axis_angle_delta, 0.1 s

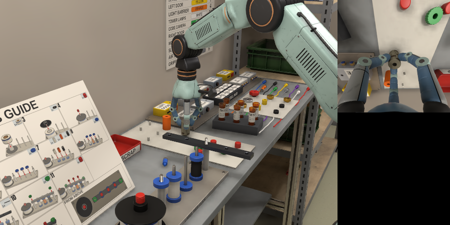R 530 -202 51, -1 1 -100, 48 88 1, 22, tips 0 -17 146, 17 10 146, -17 10 146. Base. Camera -57 858 543, 49 -80 -35, -85 -52 0

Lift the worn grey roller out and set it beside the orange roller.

position: 0.0 0.0 -0.8; rotation: -0.67 -0.75 -0.01 0.3; gripper: 0.7; thumb: 0.0 1.6 -0.8; index: -2.4 -1.0 -1.3; middle: 2.2 -1.1 -1.3
base: 0.0 0.0 0.0
